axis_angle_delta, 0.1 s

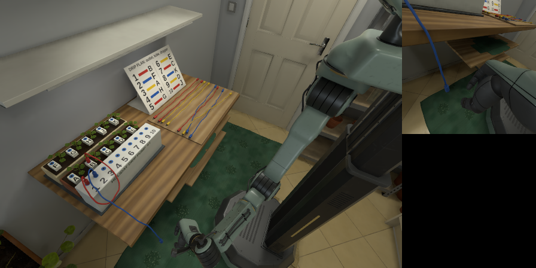R 376 453 670, 28 25 -93, 53 -84 -6, 14, tips 20 33 148, 21 79 150, 8 53 90, -13 48 80. Base. Camera 228 675 1613, 27 -64 -72, -88 -47 9

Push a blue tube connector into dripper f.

position: 3.0 1.9 -1.0; rotation: -0.10 -0.46 0.88 2.3; gripper: 1.4; thumb: 0.0 0.1 0.0; index: 0.0 0.1 0.0; middle: -0.1 0.0 0.0
base: 0.0 0.0 0.0
